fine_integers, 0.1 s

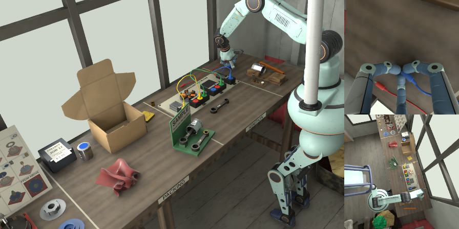R 566 -137 9, -4 -38 -92, 13 91 -38, 9, tips 0 -11 131, 12 5 132, -12 6 132. Base. Camera -496 1326 947, 62 -53 -58, -70 -70 -11
56595,-13674,920,-2157,-30649,6105,866,0,-1118,13146,1167,511,13213,-1170,582,13195,0,0,0

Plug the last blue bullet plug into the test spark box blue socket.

56667,-13799,621,-2162,-30663,6128,0,0,-1218,13146,578,420,12917,-585,550,12894,-1,-9,-2
